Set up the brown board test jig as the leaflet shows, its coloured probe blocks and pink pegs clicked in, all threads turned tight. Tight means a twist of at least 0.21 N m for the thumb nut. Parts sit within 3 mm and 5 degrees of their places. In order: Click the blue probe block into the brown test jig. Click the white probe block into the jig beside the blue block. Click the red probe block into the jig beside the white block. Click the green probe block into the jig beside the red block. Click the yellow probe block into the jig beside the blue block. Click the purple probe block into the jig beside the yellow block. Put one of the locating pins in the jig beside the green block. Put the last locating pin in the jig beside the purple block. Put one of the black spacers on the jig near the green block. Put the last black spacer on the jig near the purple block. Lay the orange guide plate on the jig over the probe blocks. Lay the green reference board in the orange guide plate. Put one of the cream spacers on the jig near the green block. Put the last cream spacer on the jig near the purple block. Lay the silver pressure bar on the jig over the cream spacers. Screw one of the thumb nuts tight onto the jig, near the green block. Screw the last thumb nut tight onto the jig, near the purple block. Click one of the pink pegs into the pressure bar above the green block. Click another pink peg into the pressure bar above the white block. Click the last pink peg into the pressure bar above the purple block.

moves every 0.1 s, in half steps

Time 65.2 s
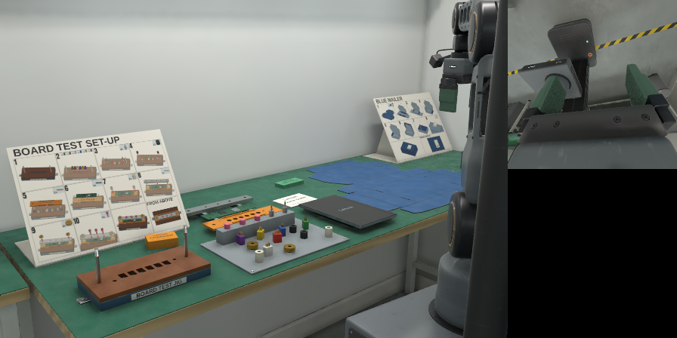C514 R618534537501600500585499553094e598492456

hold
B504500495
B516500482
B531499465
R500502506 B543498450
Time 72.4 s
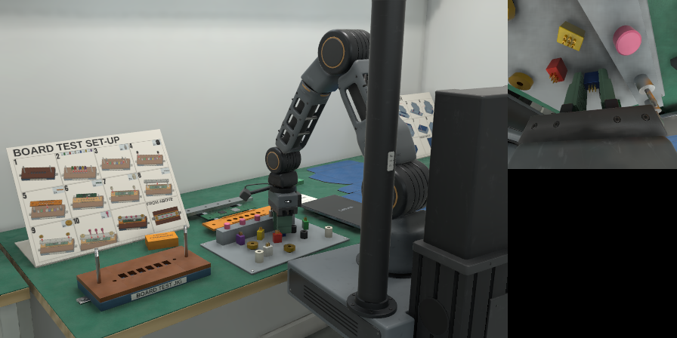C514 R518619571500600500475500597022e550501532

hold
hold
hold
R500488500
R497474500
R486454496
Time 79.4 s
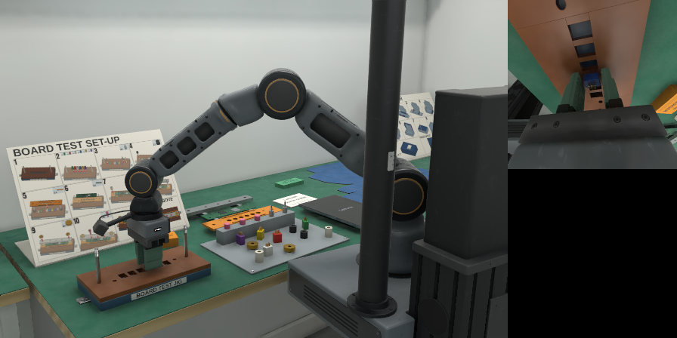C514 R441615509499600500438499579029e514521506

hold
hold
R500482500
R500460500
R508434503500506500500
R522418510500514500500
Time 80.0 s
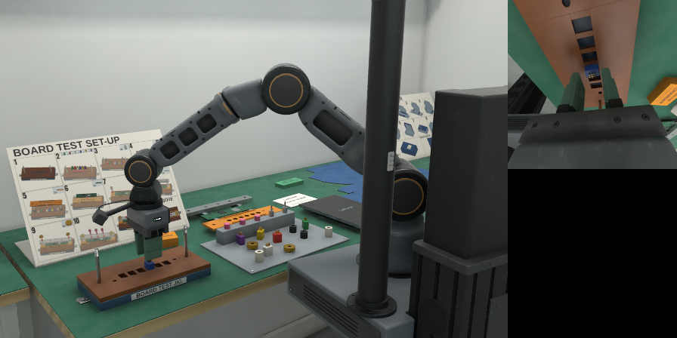C514 R442607509499600500440499580029e517517506

R544424523500530500500
R565444531500544500500
R576468537499552499500
R583484539499556499507
R584498541501556499500
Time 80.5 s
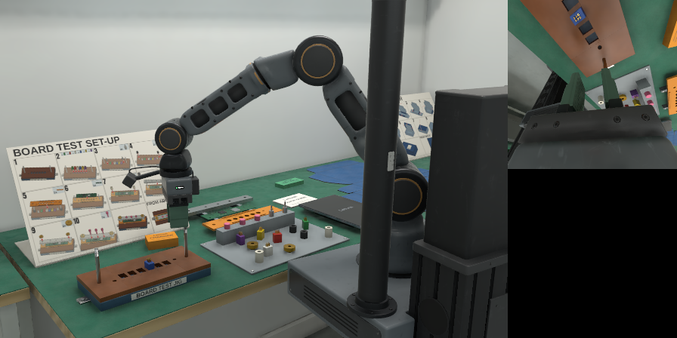C514 R459593517499600500476500597029e533504508

R584504541501558499500
R583508539500558500500
R583512539499556499500
R583516539499556499500
R581520540501556499500
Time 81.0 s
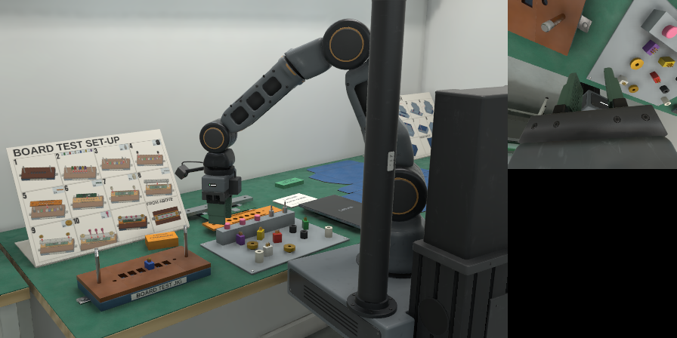C514 R482596528499600500530500595036e548497510

R580524539501554499500
R577528539500554500500
R574536536500552500500
R566544532499544499500
R547546523500530497500
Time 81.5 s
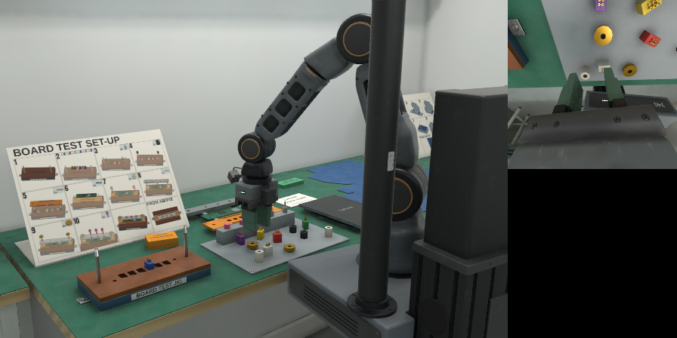C514 R502605538499600500572501570036e555495513

R525544513501518499500
R510530505
R504514502500502500500
hold
R500502500
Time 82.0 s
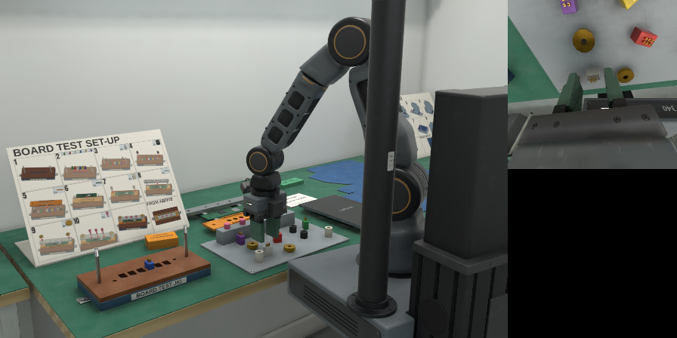C514 R506612540500600500577500563036e552496515

hold
hold
R500512500
R497526500500502500500
R497530500
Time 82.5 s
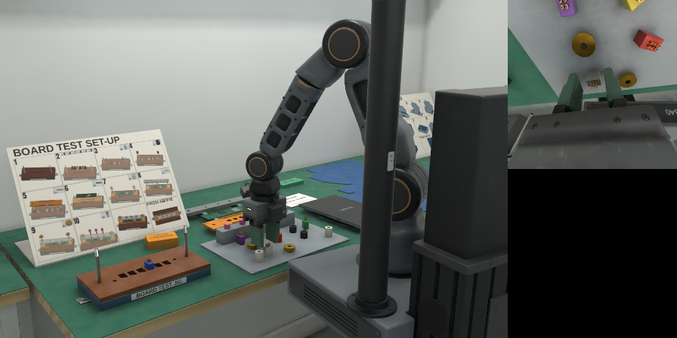C514 R506616540500600500578500563036e550497517

R500524500
R503516500
R500510500
R500504500
hold
R500500500500500500474
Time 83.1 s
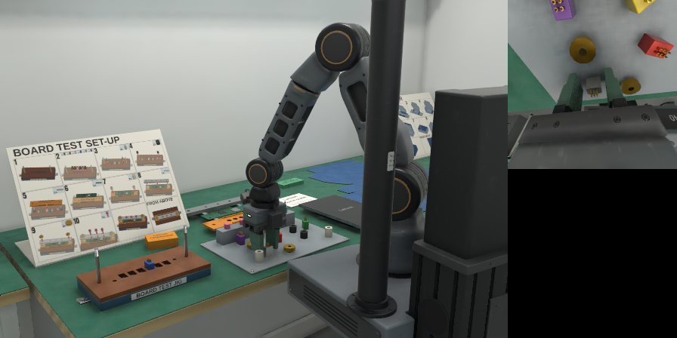C514 R506619540500600500578500563036e546499518

hold
hold
hold
hold
hold
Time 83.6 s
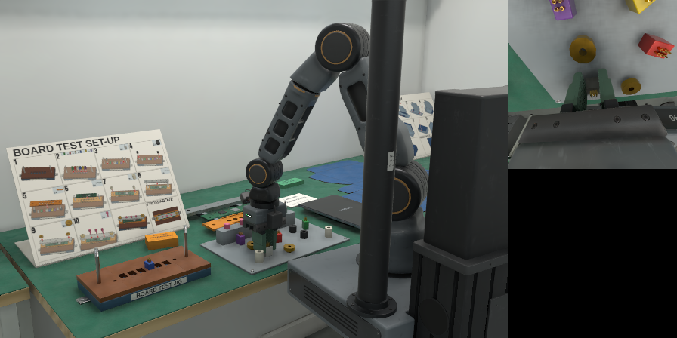C514 R506619540500600500578500563021e546499518

hold
hold
R501488501
R500472500
R490448495500494500500
R477430489501486499500
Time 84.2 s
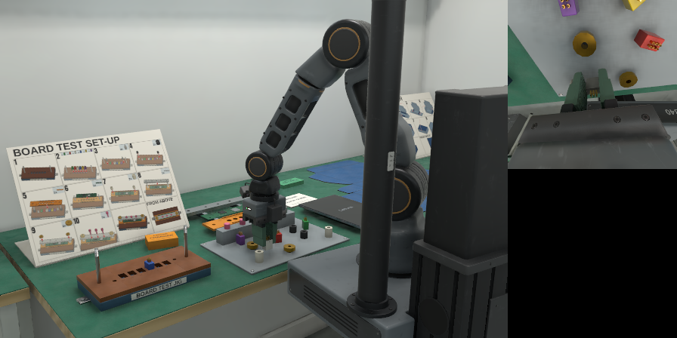C514 R505613540500600500577500564021e551496516

R458430476501472499500
R440442468500460500500
R424454463497454500500
R422466460497450500500
R420476458500450500500
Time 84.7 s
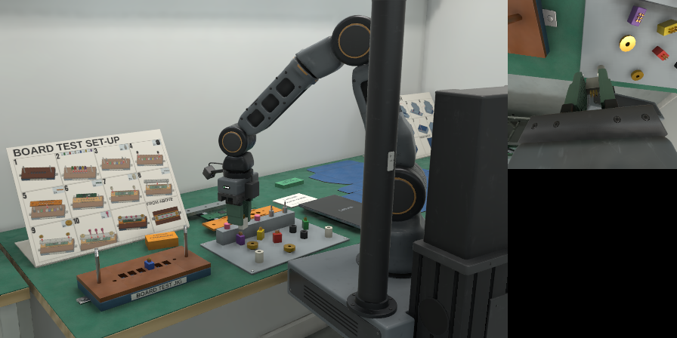C514 R488598531500600500548499587021e551496511

R418482458500448500500
R416486457499448501500
R418490458499448501500
R418492458500448500500
R418496458500448500500
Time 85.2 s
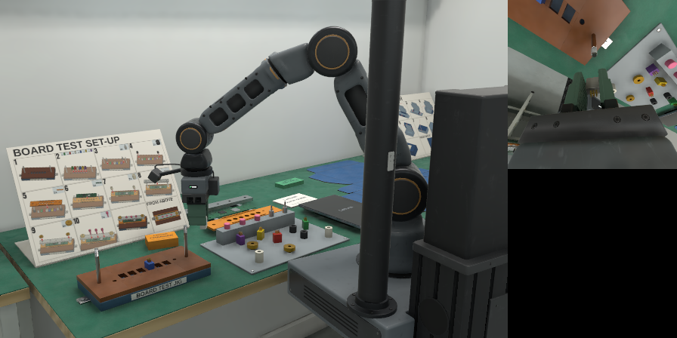C514 R466594519501600501501499600021e537501509

R419502460499448501500
R418506458499448501500
R420514458499450501500
R422526460500452503500
R431544465501456501500
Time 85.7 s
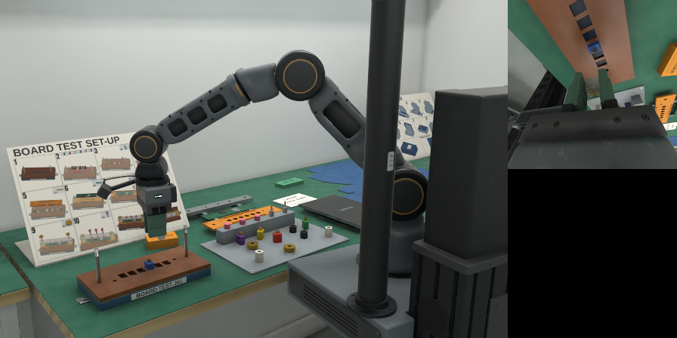C514 R444597508500600501454500589021e521513505

R442560471500464500500
R464560484499478501500
R486552493500490503500
R496534498
R500518500
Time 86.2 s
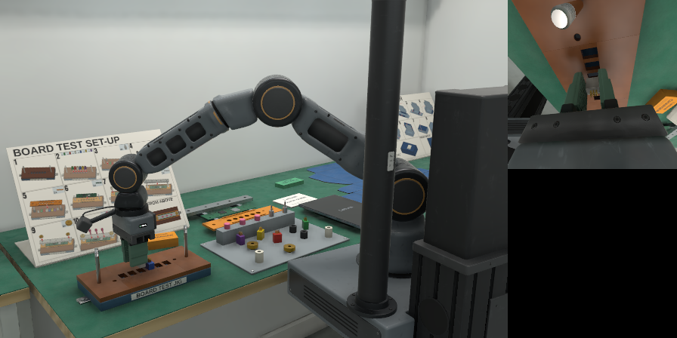C514 R435611503500600501438499578021e511524503

R501508501
R501504501
hold
hold
hold
R500502500
